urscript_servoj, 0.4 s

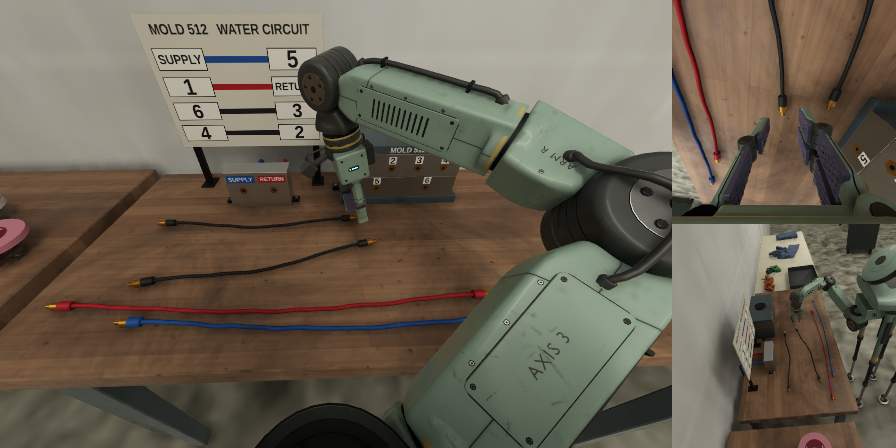R joints 64 119 -70 107 113 -107 127, 651 -65 113, 5 -23 -97, 98 20 0, 36. Torso joints 558. Base. Head -2 40. Camera 241 -3 417, 76 -3 -64, -4 -100 0
servoj([1.1153, 2.0815, -1.2283, 1.8635, 1.9682, -1.8588, 2.2083])
rq_move(178)
set_torso([0.558])
set_base([0.000, 0.000, 0.0000])
set_head([-0.0358, 0.6998])

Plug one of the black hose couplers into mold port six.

servoj([1.1306, 2.0711, -1.2370, 1.8722, 1.9574, -1.8544, 2.2136])
set_base([0.000, 0.000, 0.0001])
